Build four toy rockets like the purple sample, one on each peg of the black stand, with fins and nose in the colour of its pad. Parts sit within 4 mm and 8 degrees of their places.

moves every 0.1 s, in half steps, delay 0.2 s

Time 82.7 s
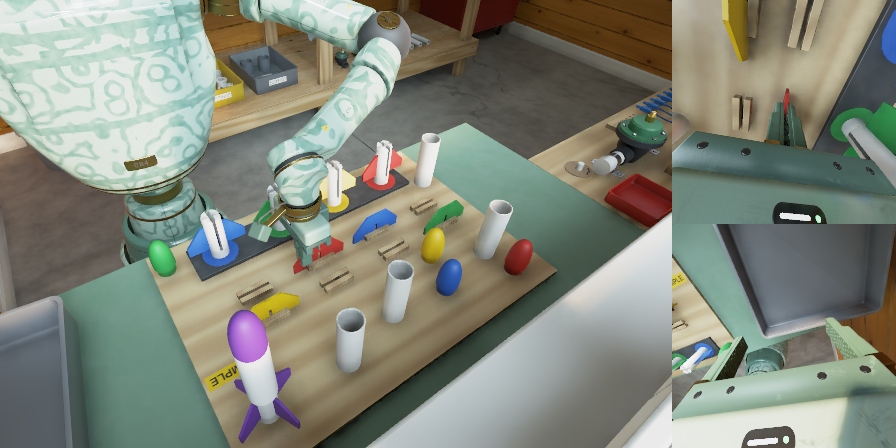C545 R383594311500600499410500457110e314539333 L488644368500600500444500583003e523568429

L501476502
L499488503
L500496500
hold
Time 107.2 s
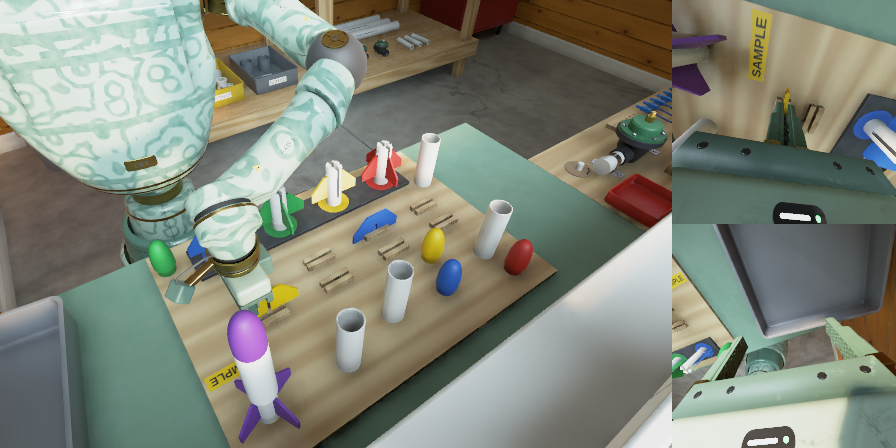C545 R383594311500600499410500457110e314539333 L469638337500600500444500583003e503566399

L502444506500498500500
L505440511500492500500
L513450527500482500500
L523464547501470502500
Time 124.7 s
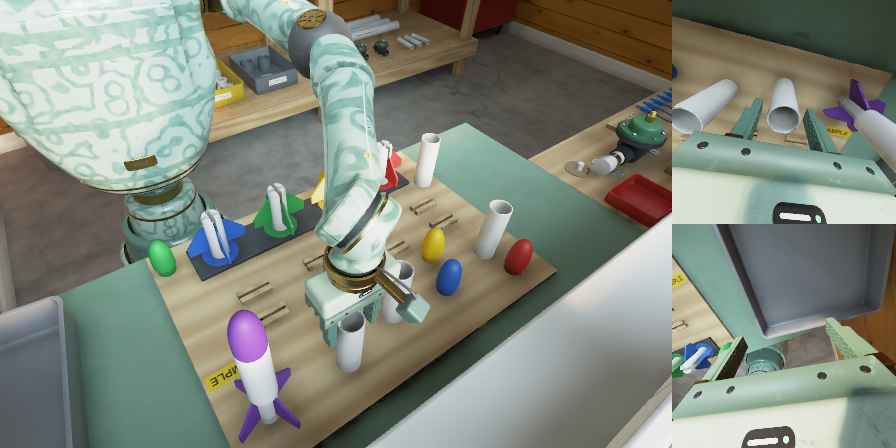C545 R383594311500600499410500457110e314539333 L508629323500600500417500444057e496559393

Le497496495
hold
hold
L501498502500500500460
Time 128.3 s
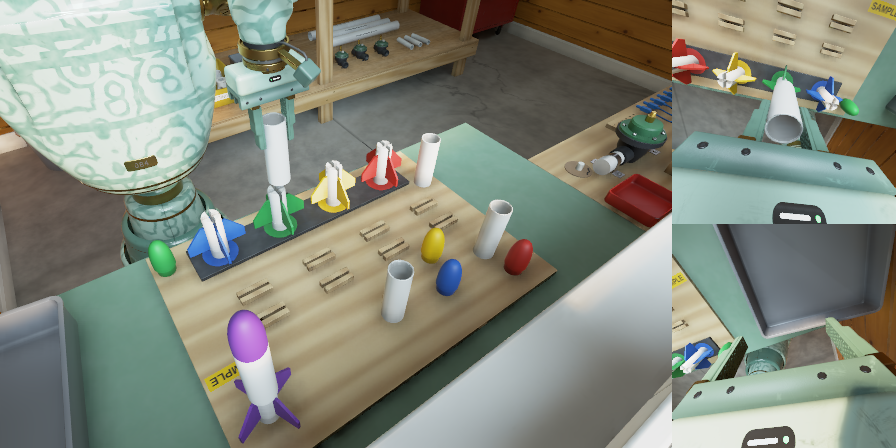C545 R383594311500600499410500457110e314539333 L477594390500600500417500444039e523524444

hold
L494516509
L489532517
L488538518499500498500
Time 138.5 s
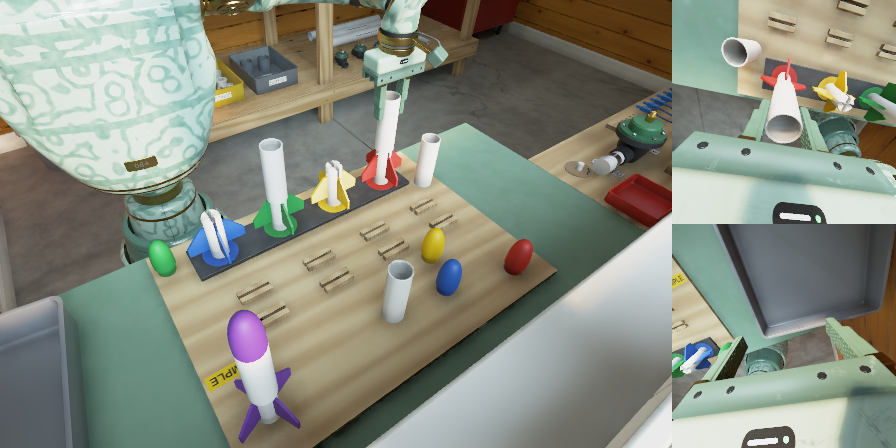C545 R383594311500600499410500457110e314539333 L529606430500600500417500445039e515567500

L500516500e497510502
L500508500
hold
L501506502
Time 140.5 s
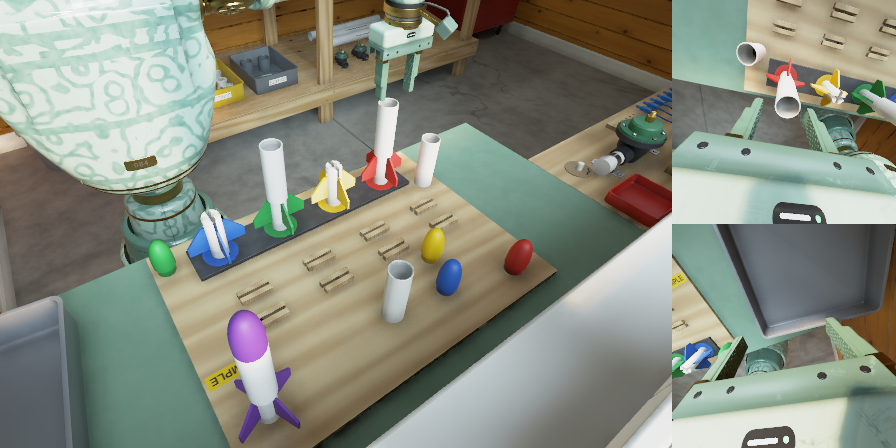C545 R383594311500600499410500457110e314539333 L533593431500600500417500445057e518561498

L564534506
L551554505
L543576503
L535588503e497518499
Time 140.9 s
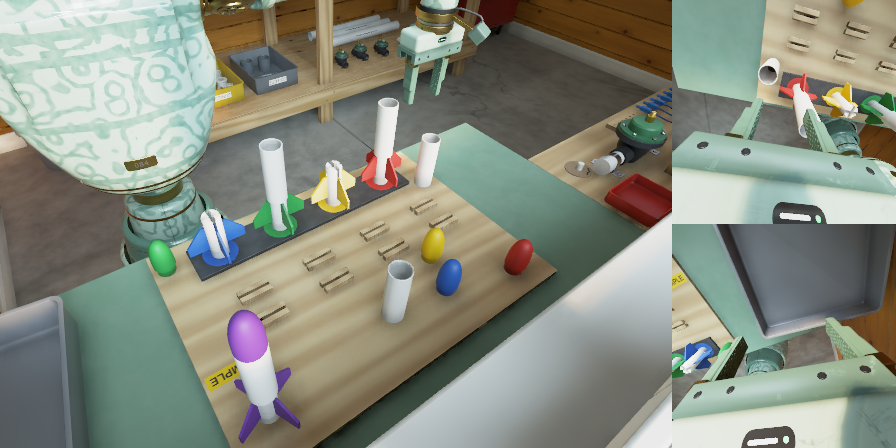C545 R383594311500600499410500457110e314539333 L546599431500600500417500445057e519560496

L528578503
L521556503
L511530502
hold
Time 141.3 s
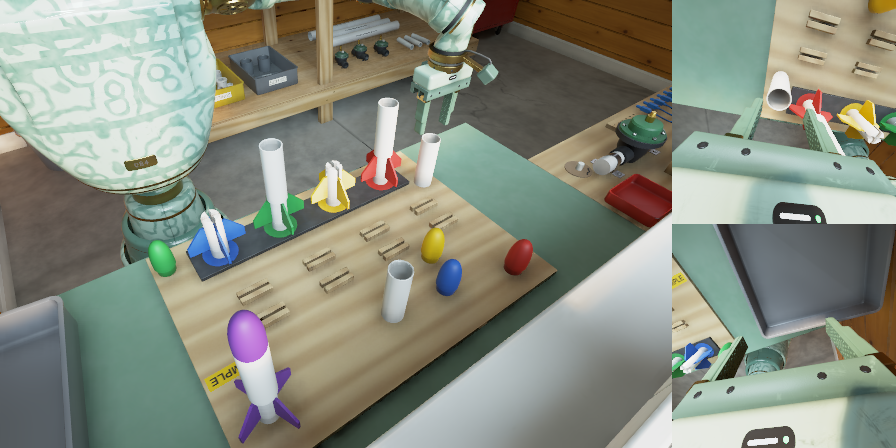C545 R383594311500600499410500457110e314539333 L553615432500600500417500445057e519562496

hold
hold
hold
hold
L497500499
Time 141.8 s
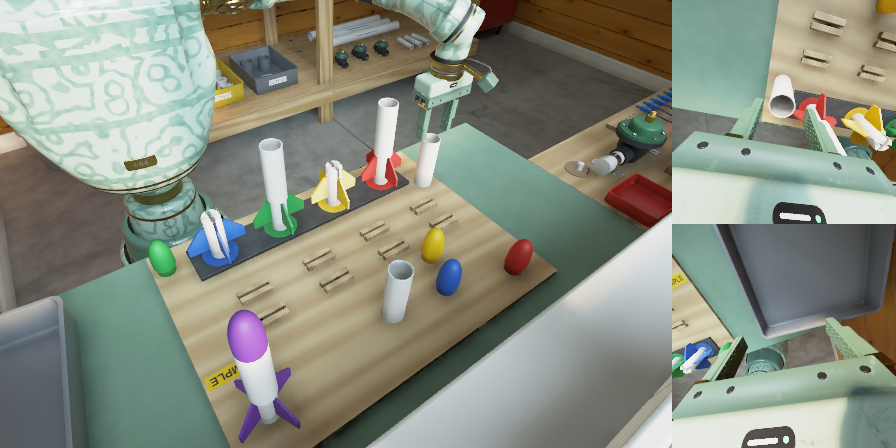C545 R383594311500600499410500457110e314539333 L553617432500600500417500445057e519563496

hold
hold
hold
L500518504
L503536508e501490502
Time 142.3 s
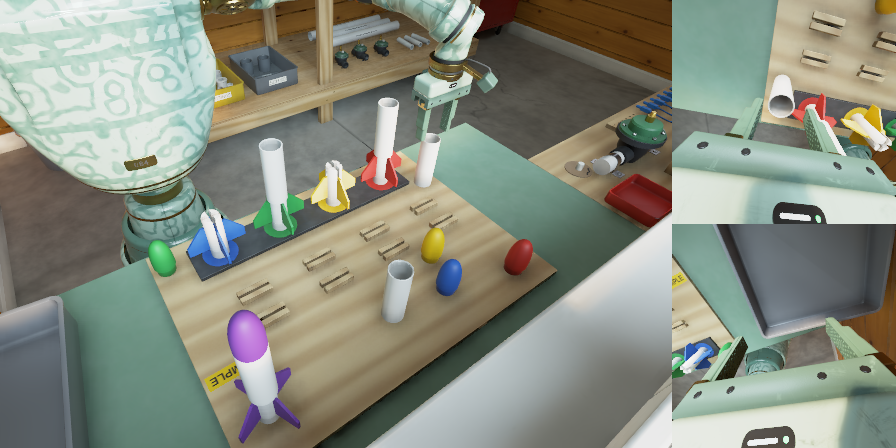C545 R383594311500600499410500457110e314539333 L553617431500600500417500445057e519563496

L503546508e503486498
L500550504e506488494
L498542501e504490495
L500530500e506490494
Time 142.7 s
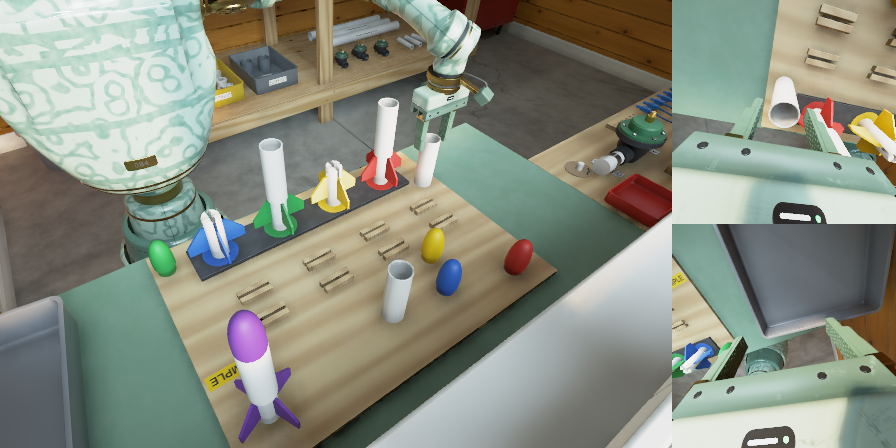C545 R383594311500600499410500457110e314539333 L554627433500600500417500445057e519560495

L500516500
hold
hold
hold
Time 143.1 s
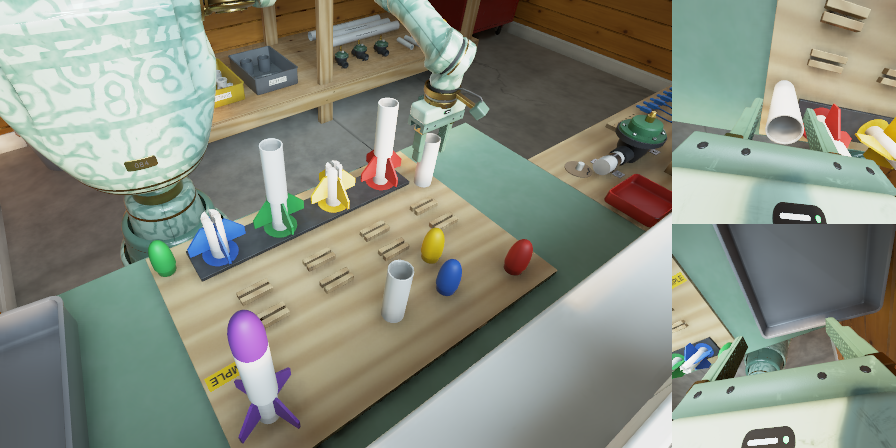C545 R383594311500600499410500457110e314539333 L554631432500600500417500445057e520559495

L498498501500500500460
L500498500500500500460
L500498500500500500461
hold
L498494501
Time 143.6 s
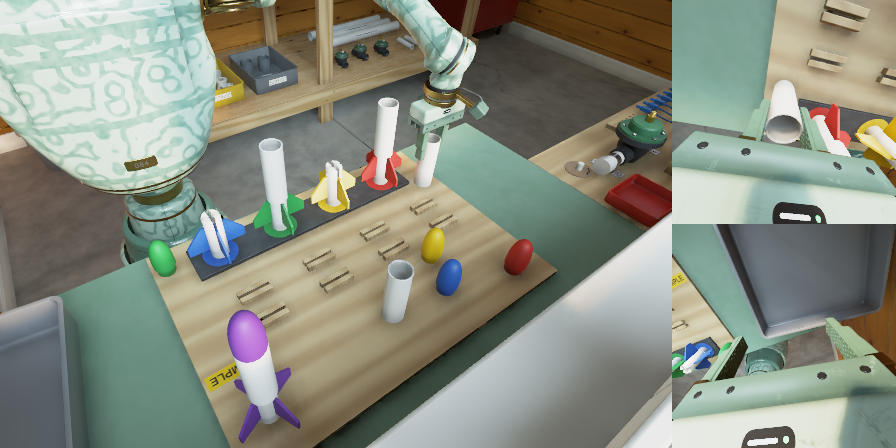C545 R383594311500600499410500457110e314539333 L554631432500600500417500445039e520559495

L501484502
L500474500
L498470501
L498476501
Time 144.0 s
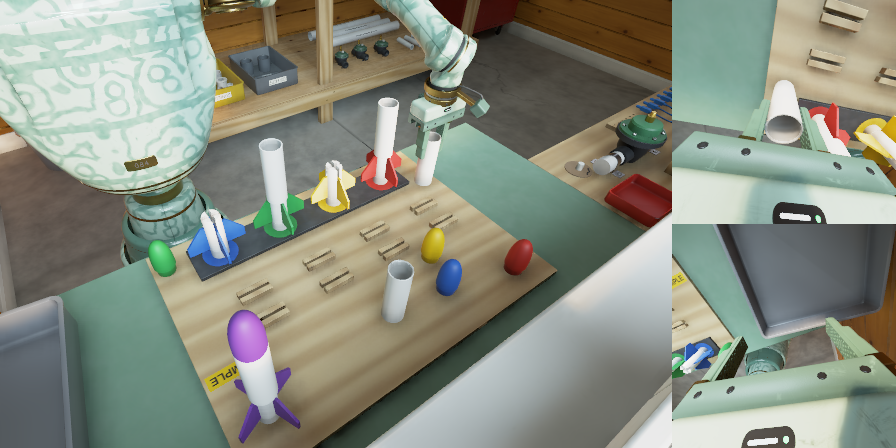C545 R383594311500600499410500457110e314539333 L554629432500600500417500445039e520559495

hold
hold
hold
L500478500
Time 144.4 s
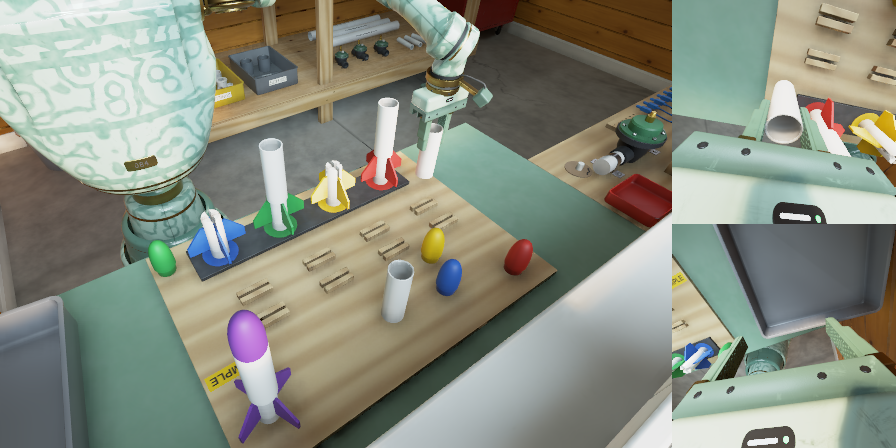C545 R383594311500600499410500457110e314539333 L553625432500600500417500445039e519559496

L499454498
L490440488
L478432474
L460428457
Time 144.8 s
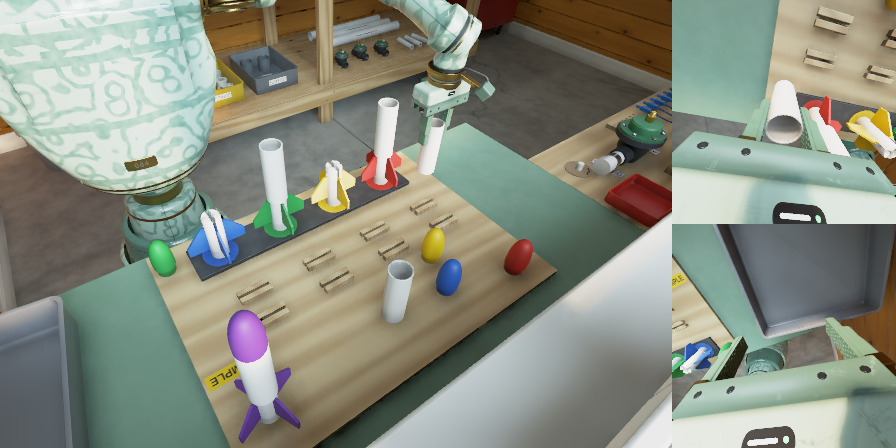C545 R383594311500600499410500457110e314539333 L553618432500600500417500445039e519558496

L441428443
L425438436
L412452438
L398466442
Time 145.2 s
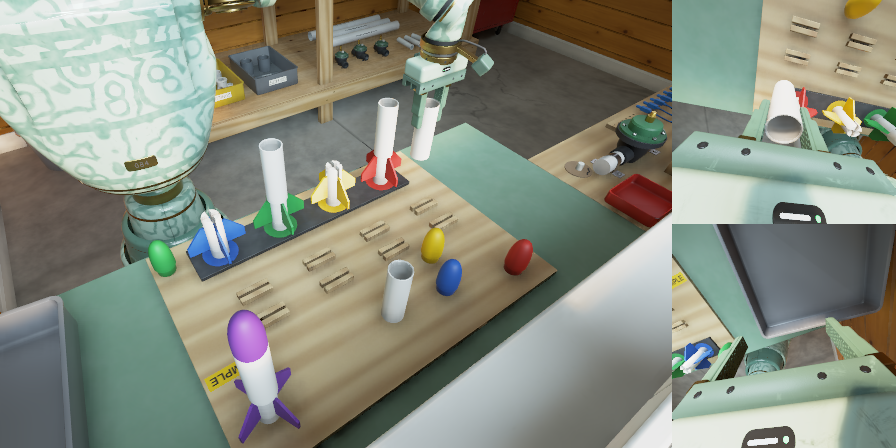C545 R383594311500600499410500457110e314539333 L543603422501600500417501445039e522555490

L389476450
L389480465
L397484477e512482464
L418490487e510482472
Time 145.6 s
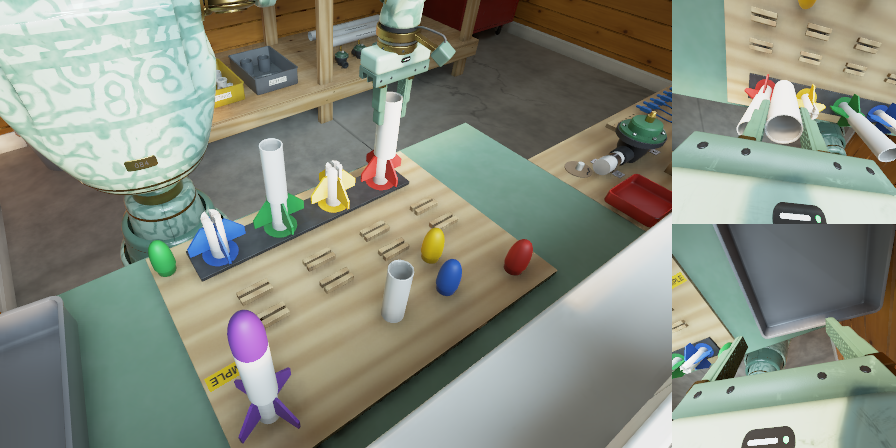C545 R383594311500600499410500457110e314539333 L520596411501600500417501445039e526551481

Re499498498 L440496496e504486481
L468500499
hold
L498500501
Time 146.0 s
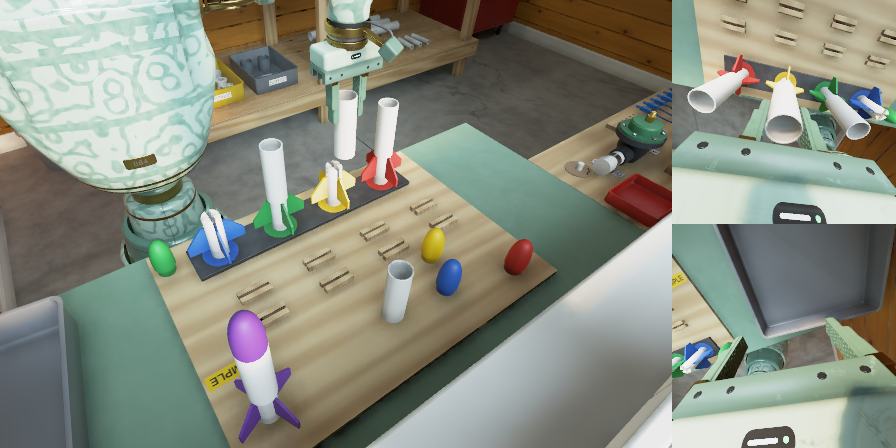C545 R383594311500600499410500457110e314539333 L505594409501600500417501445039e527548477

hold
L499502503
L494516509
L488532515
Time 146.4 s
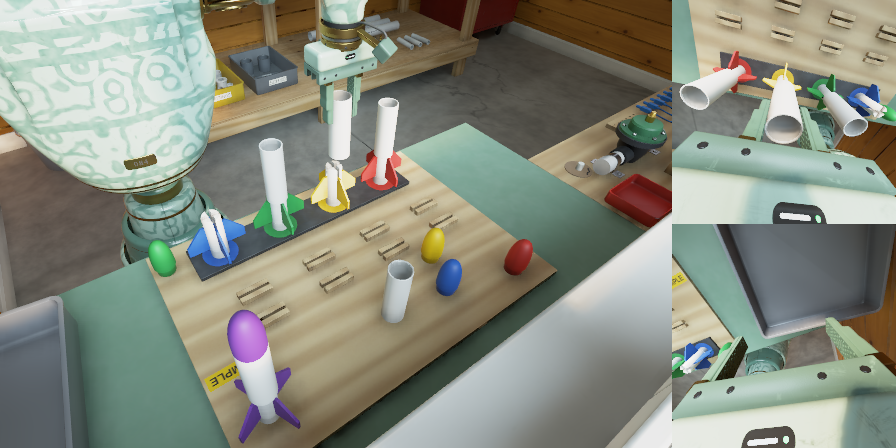C545 R383594311500600499410500457110e314539333 L504594409500600500417500445039e527548477

L488538518
L489536517
L495526510
L498516504
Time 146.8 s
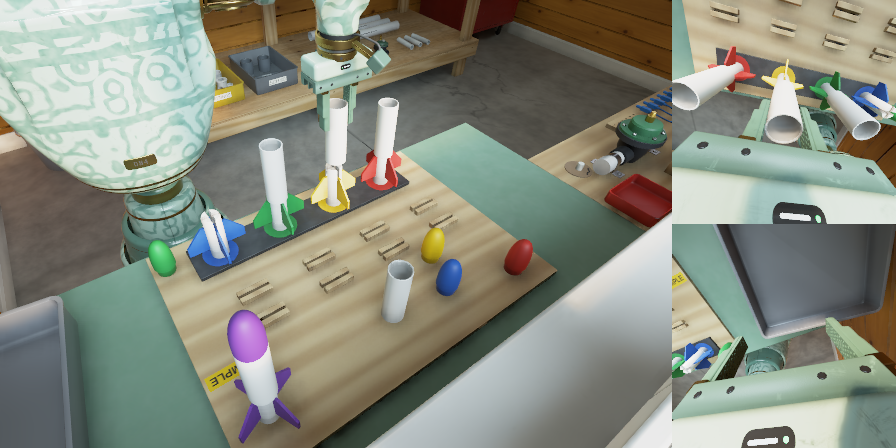C545 R383594311500600499410500457110e314539333 L502601412500600500417500445039e526551480

L500512500
L500514500
L500518500
L498520501
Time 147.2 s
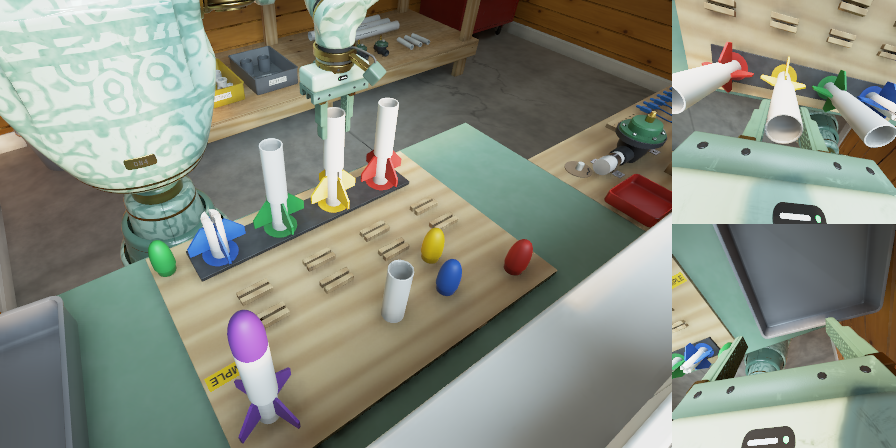C545 R383594311500600499410500457110e314539333 L502605412500600500417500445039e526551481

L499518503
L499516503
L500508500
hold
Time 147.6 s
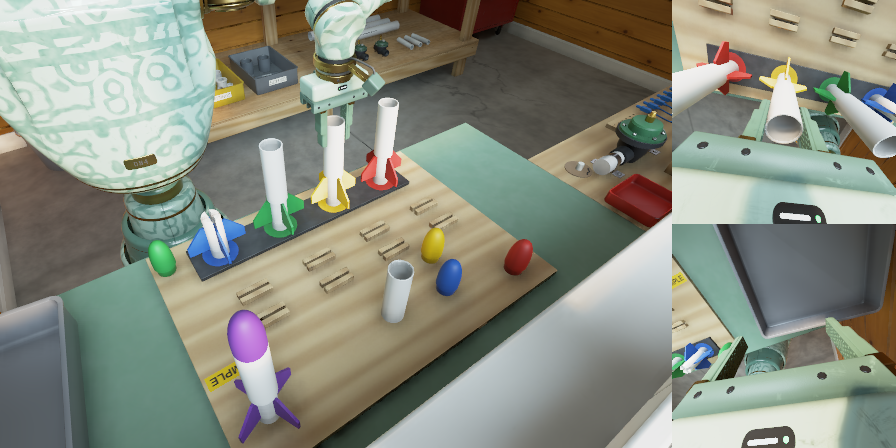C545 R383594311500600499410500457110e314539333 L502609412500600500417500445039e526552481

hold
hold
L500506500500500500518
hold
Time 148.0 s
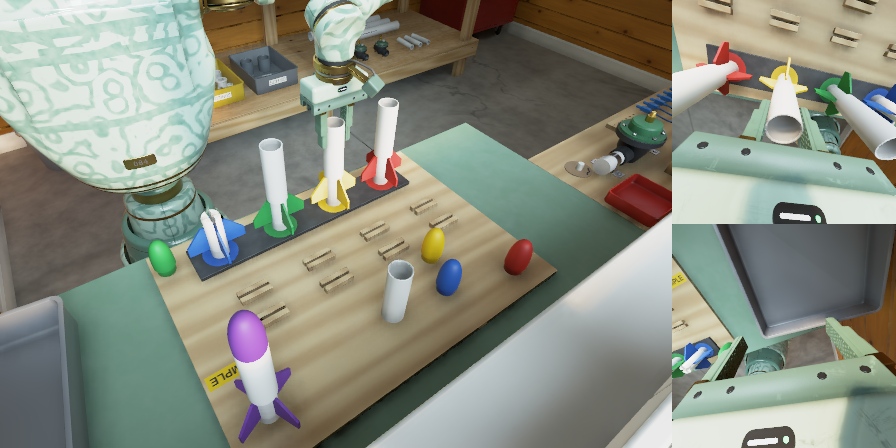C545 R383594311500600499410500457110e314539333 L502609412500600500417500445039e526552480

hold
hold
L499496503
L498480501
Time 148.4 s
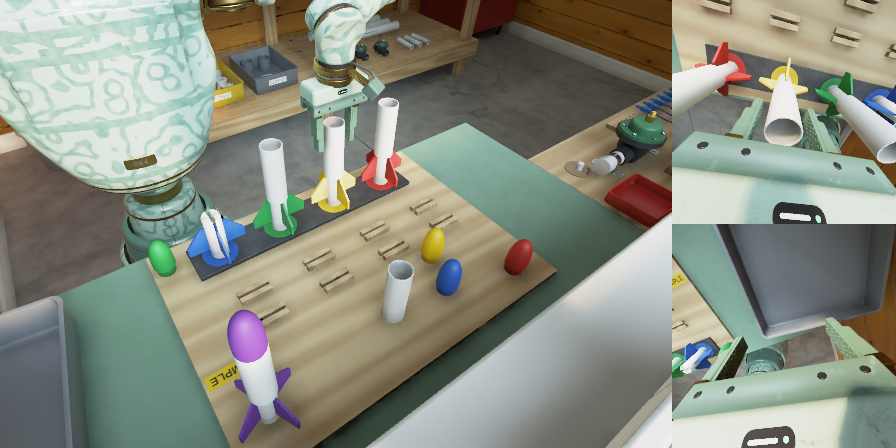C545 R383594311500600499410500457110e314539333 L502610412500600500417500445057e526552480

L500460500
L500440500
L501430497
L502442492
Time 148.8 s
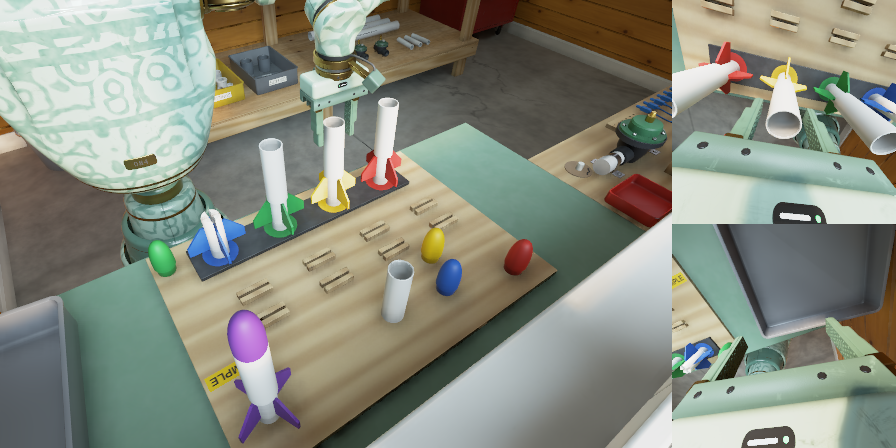C545 R383594311500600499410500457110e314539333 L502604412500600500417500445057e526551481

L507462481
L515488464
L521508448
L528524429
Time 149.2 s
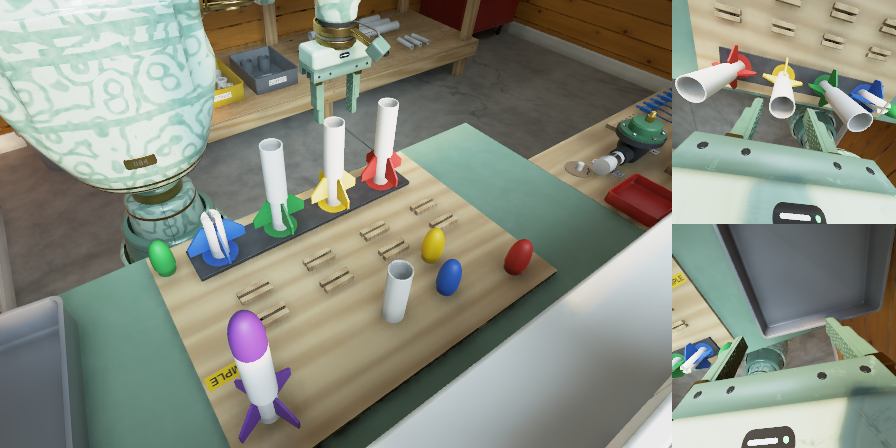C545 R383594311500600499410500457110e314539333 L503594409500600500417500445057e528548475

L535532411
L540538400
L542540396e502500408
L541540395
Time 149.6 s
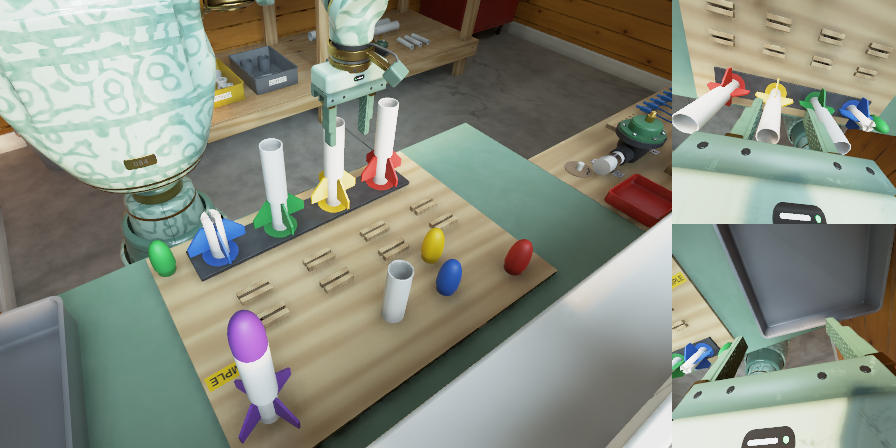C545 R383594311500600499410500457110e314539333 L509599392500600501417500445057e530548459

L541538395
L542538396
L542540396
L538538404
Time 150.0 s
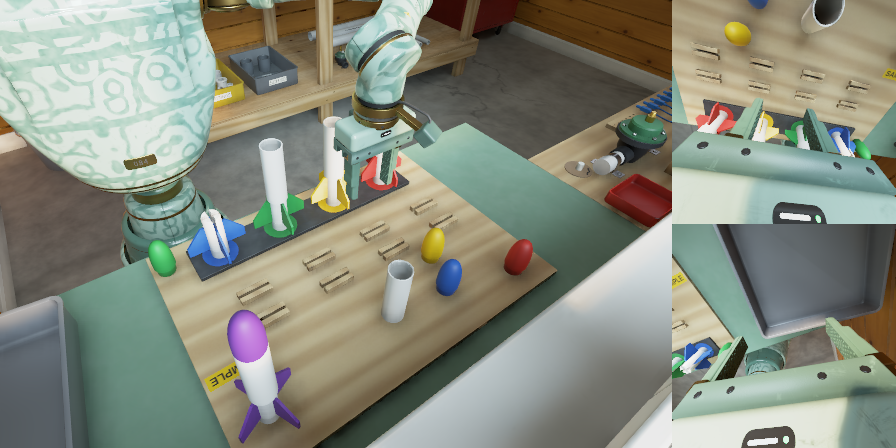C545 R383594311500600499410500457110e314539333 L518608369499600501417500445057e527550437

L534532416
L526524438
L517516456
L509506477
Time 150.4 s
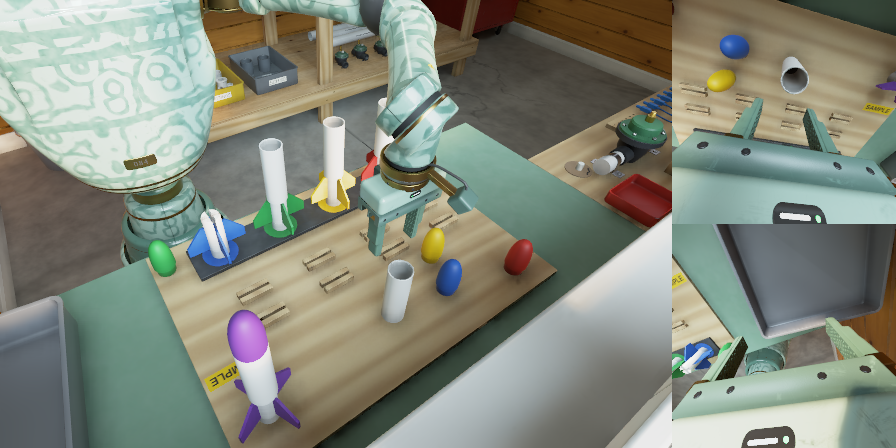C545 R383594311500600499410500457110e314539333 L525615349499600501417500445057e520555419

L503502493
hold
hold
L500518500
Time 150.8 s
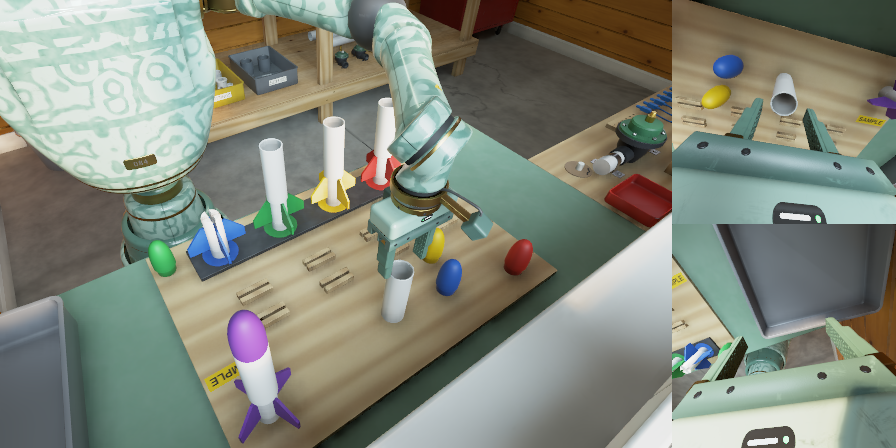C545 R383594311500600499410500457110e314539333 L527617344499600500417500445057e518556416

L500536500
L501548502
L501550502
L498542501499500498500
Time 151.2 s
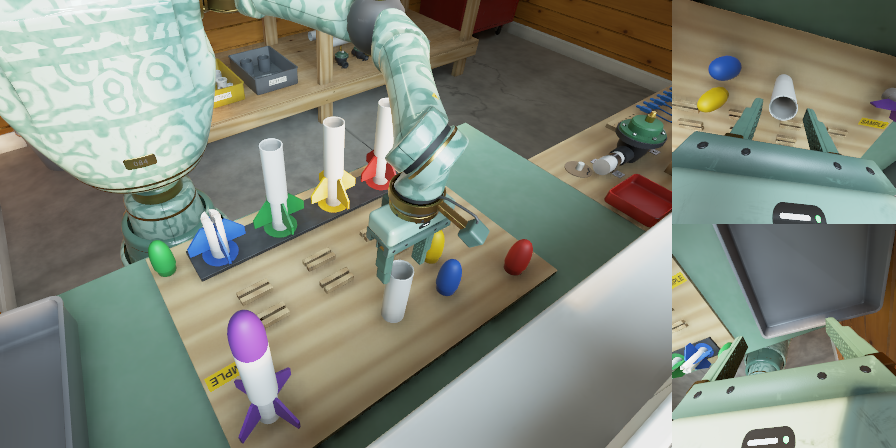C545 R383594311500600499410500457110e314539333 L527622344499600500417500445057e518559415

L498528501
L501514502
hold
hold
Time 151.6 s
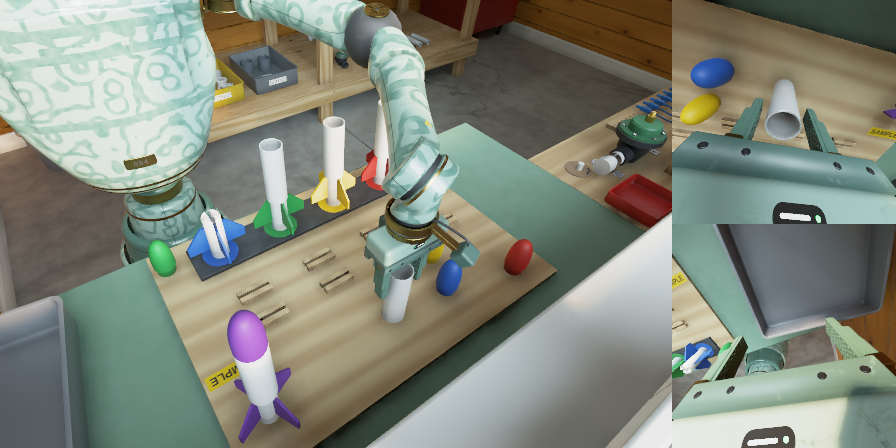C545 R383594311500600499410500457110e314539333 L527631344500600500417500445057e517563415

L498498501
L498498501500500500460
L500498500500500500460
L500498500500500500460
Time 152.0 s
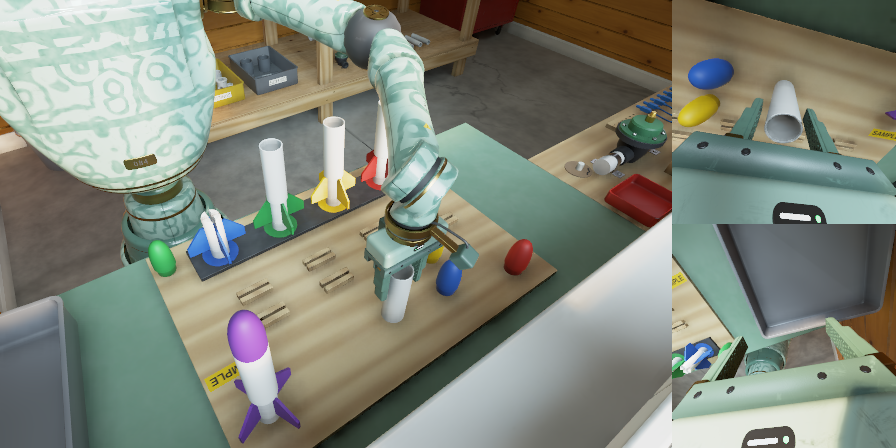C545 R383594311500600499410500457110e314539333 L527631344500600500417500445043e517563415

L498500501500500500490
L499498503500500500490
L501488502500500500490
L500478500
L498470501
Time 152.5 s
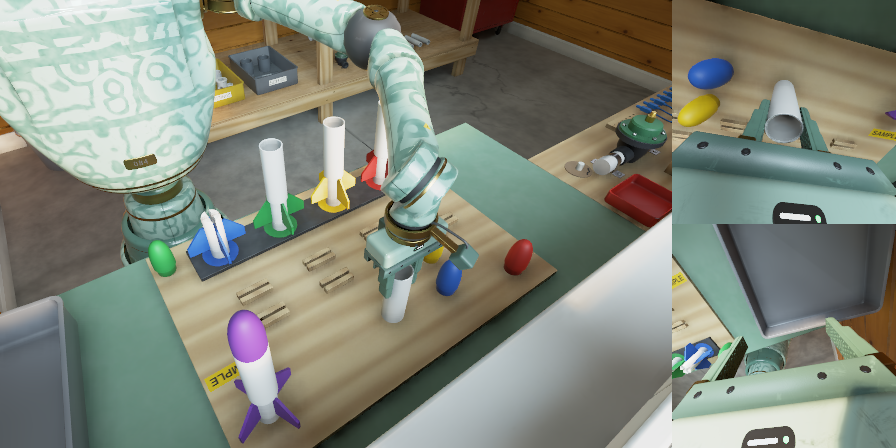C545 R383594311500600499410500457110e314539333 L527630344500600500417500445039e517562415

L498470501
L500480500
hold
hold
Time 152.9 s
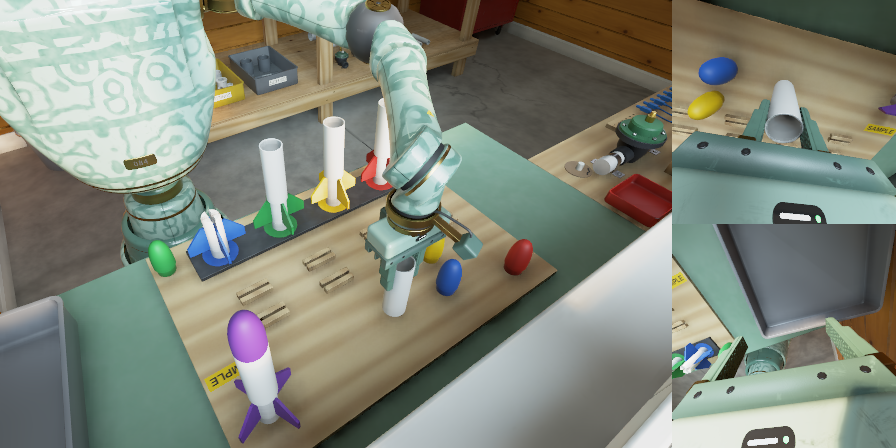C545 R383594311500600499410500457110e314539333 L527625344500600500417500445039e518560415

hold
L497482502
L491464504
L477458508e509470511
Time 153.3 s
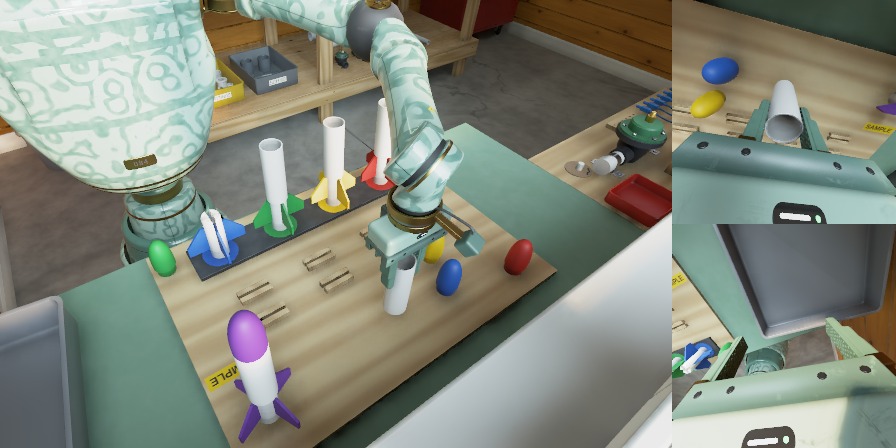C545 R383594311500600499410500457110e314539333 L527623344500600500417500445039e518559416

L459462514
L434464524
L413466531
L400466536
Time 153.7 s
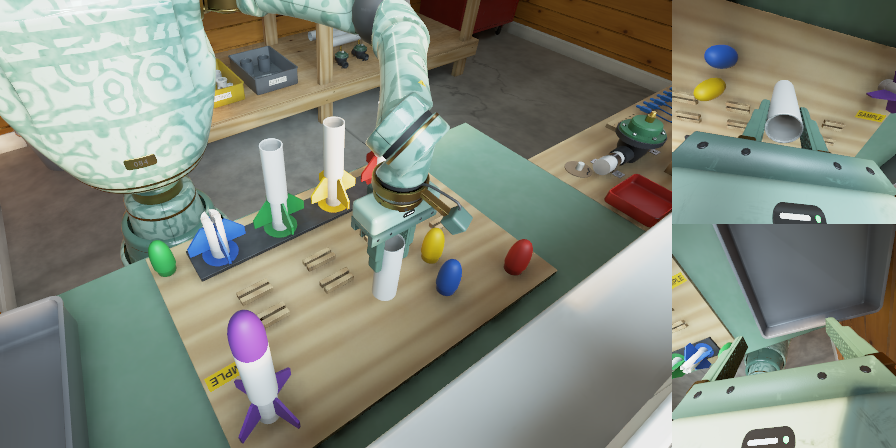C545 R383594311500600499410500457110e314539333 L518615347501600500417500445039e521553420

L394466538501498502500
L391464537
L391464537
L391464537
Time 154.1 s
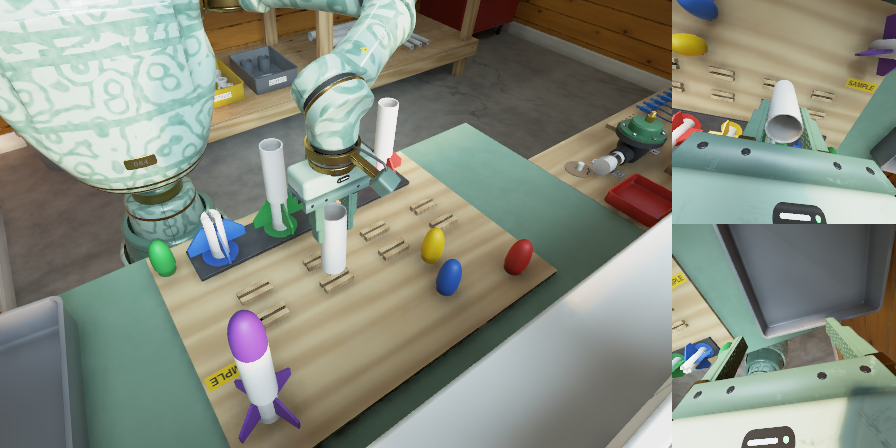C545 R383594311500600499410500457110e314539333 L496607356501600499417500444039e522547423

L391464537
L391462537
L391464537
L399468535
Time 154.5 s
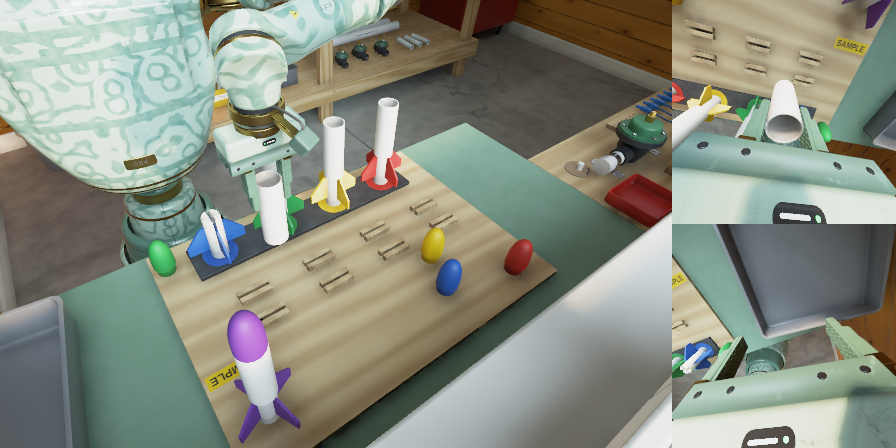C545 R383594311500600499410500457110e314539333 L469598365501600499417501444039e519539419

L413474531
L433484525
L450492518
L472496509
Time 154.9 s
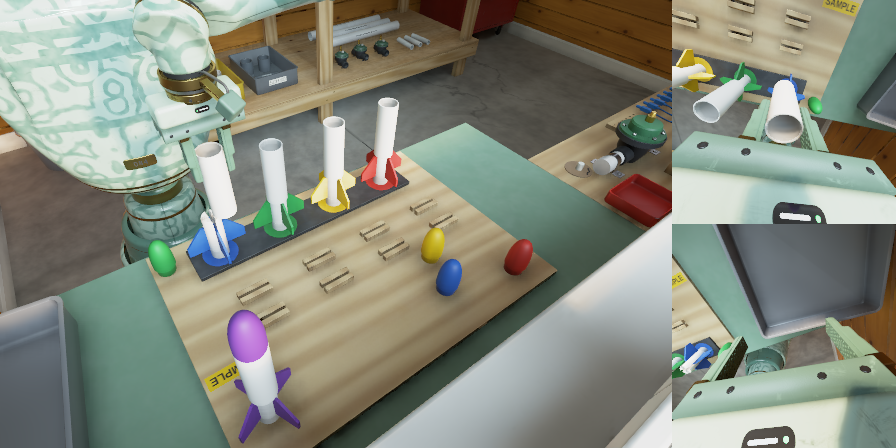C545 R383594311500600499410500457110e314539333 L454594371501600500417501444039e512531412

hold
hold
hold
L494516509
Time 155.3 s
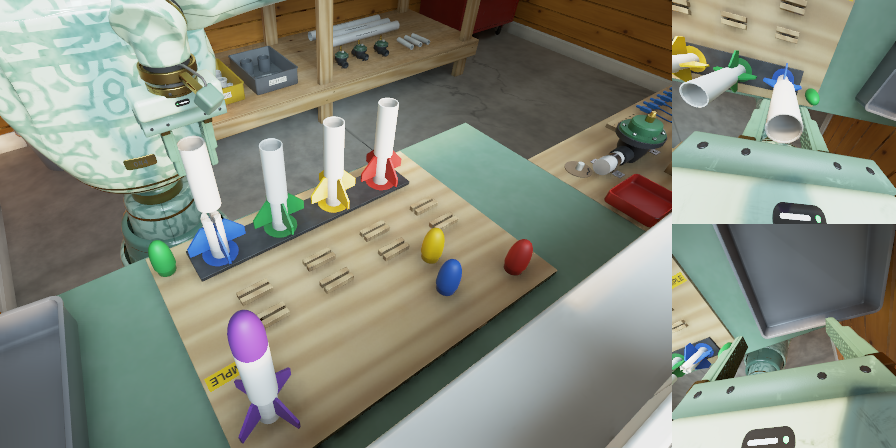C545 R383594311500600499410500457110e314539333 L450594372500600500417500444039e511530411

L488534518
L489540519
L491536515
L493526512
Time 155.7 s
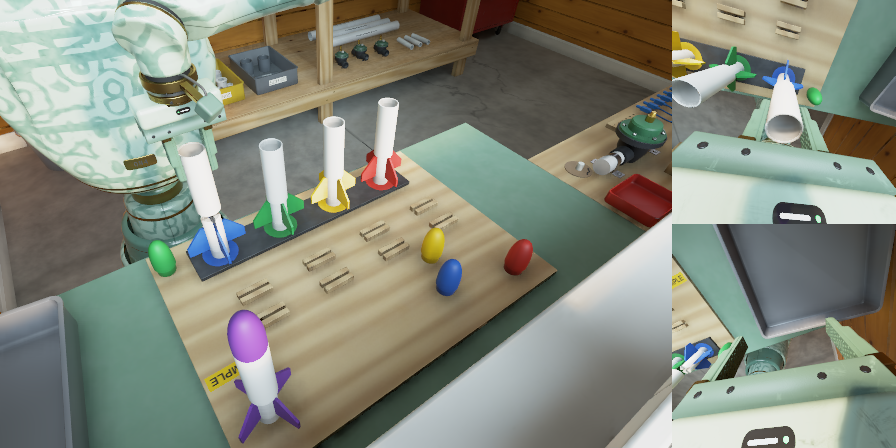C545 R383594311500600499410500457110e314539333 L449600375501600500417501444039e511533409

L498516504
L499512503
L501514502
L500516500
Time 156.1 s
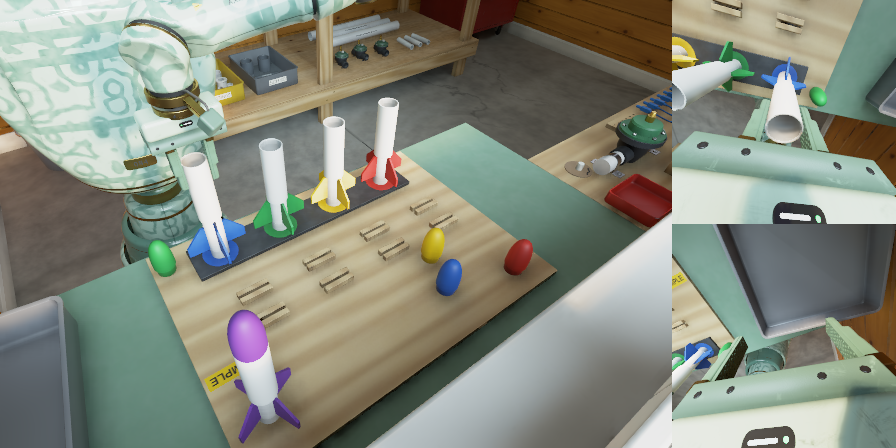C545 R383594311500600499410500457110e314539333 L448605376500600500417500444039e511536408

L498520501
L499520503
L501516502
L500508500
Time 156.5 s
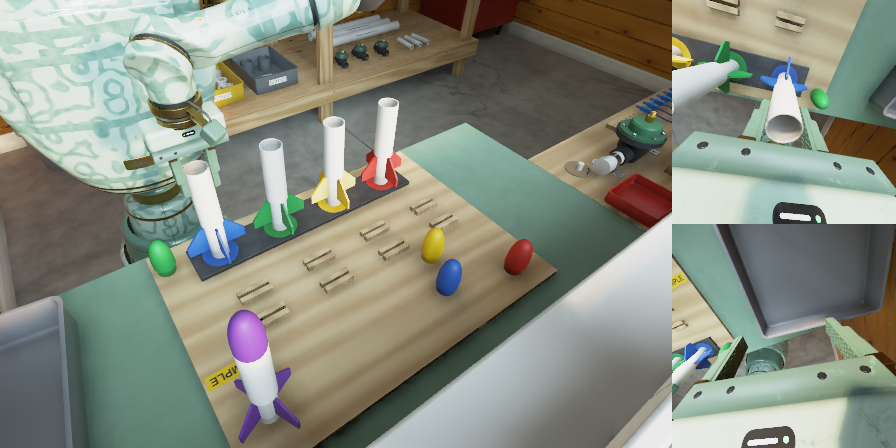C545 R383594311500600499410500457110e314539333 L448609376500600500417500444039e511539408

L501506502500500500500
hold
hold
L499506503500500500518
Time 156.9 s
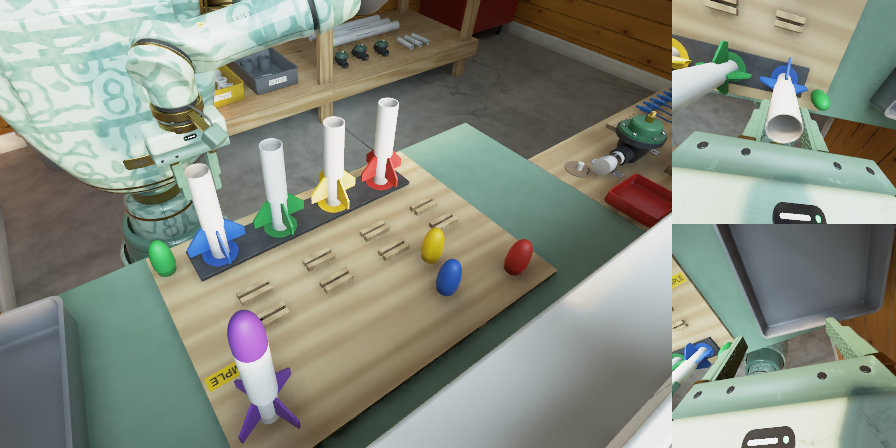C545 R383594311500600499410500457110e314539333 L448609376500600500417500444039e511539408

hold
hold
hold
hold
hold
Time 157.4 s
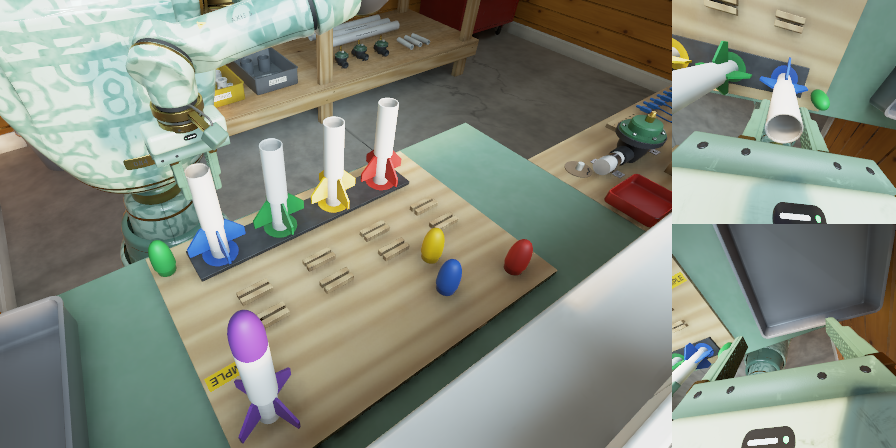C545 R383594311500600499410500457110e314539333 L448609376500600499417500444039e511539408

L500502500
hold
L500494500
L500476500
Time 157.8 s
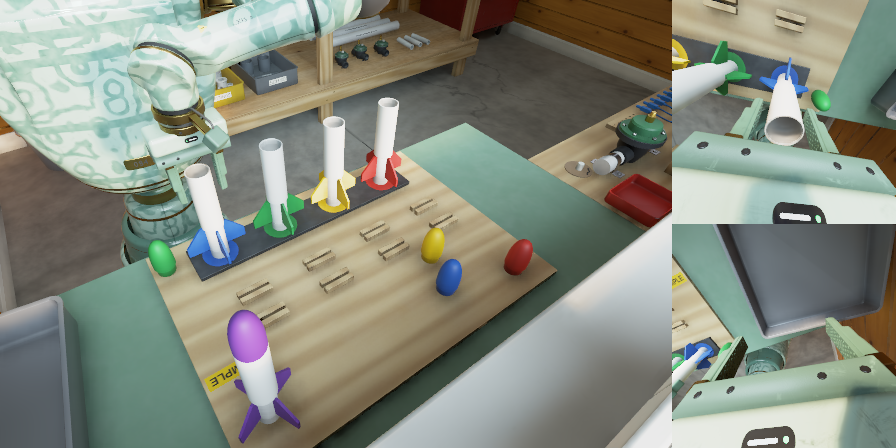C545 R383594311500600499410500457110e314539333 L448610376500600500417500444057e511540408

L500454500
L498434501e498460511
L494424499e494456509
L482440495
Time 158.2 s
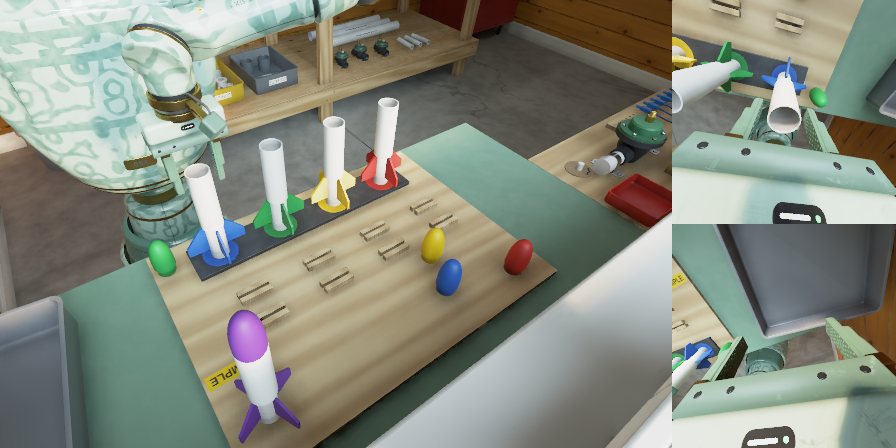C545 R383594311500600499410500457110e314539333 L448601376500600499417500444057e511534409

L468464487
L447486477
L431504471
L437524476
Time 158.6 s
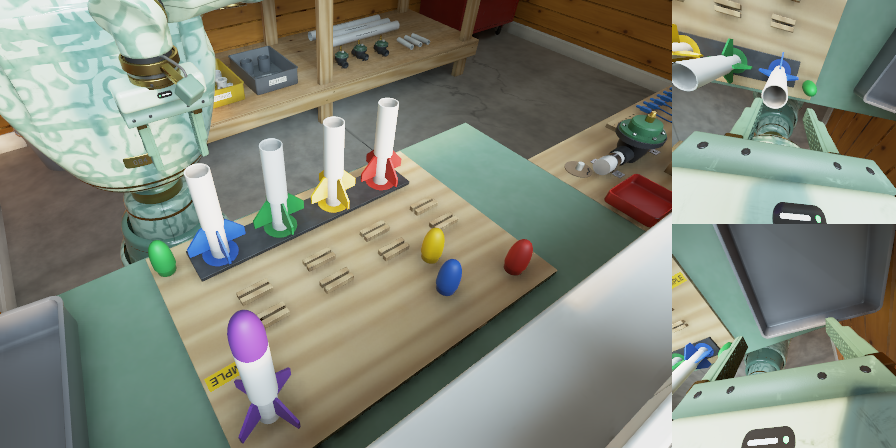C545 R383594311500600499410500457110e314538333 L441592373500600500417500444057e505527405

L453542483
L465572487
L472598490
L473608491e481580467
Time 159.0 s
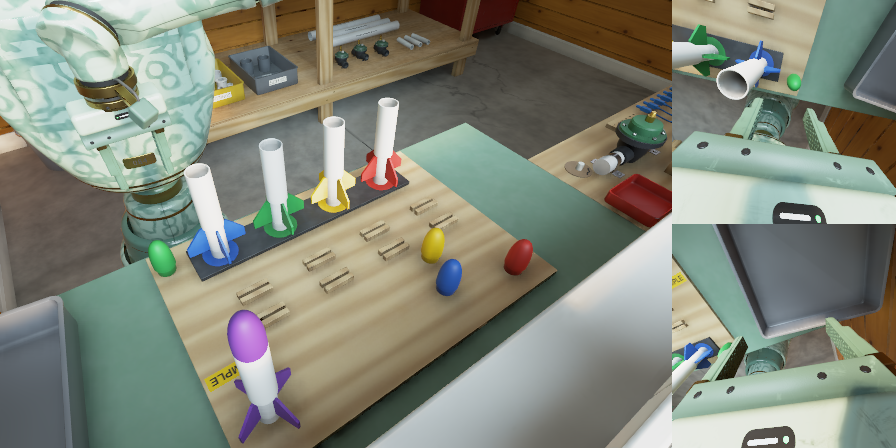C545 R383594311500600499410500457110e314538333 L429602369500600500417501444057e495532395

L476604492e480584473
L482584495
L487558499
L493530500
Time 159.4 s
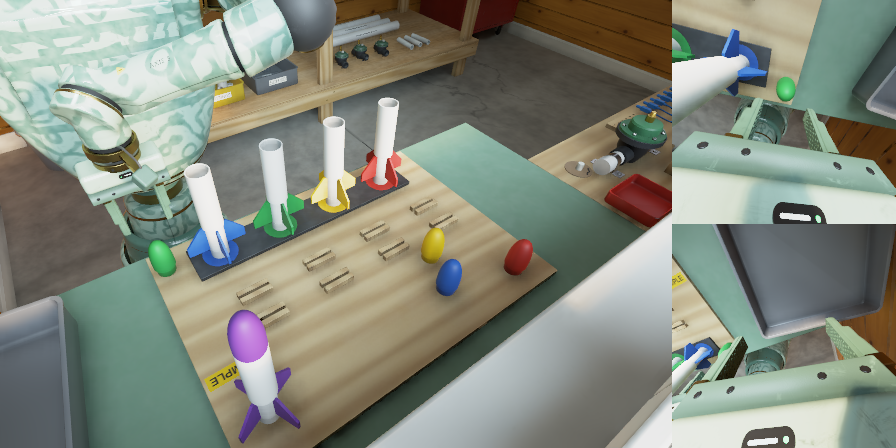C545 R383594311500600499410500457110e314539333 L424623367500600500417500444057e490548389

hold
hold
hold
hold
L506522501
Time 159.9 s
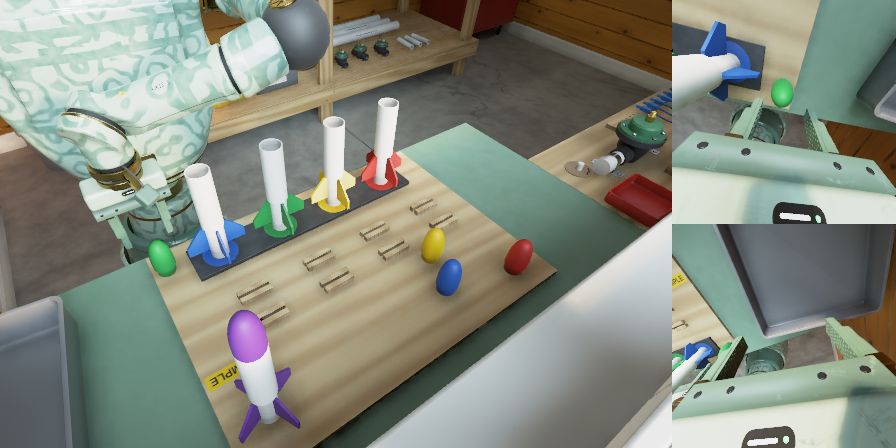C545 R383594311500600499410500457110e314539333 L423627367500600500417500444057e489551388

L508546502
L506560501
L501562502
L499554503
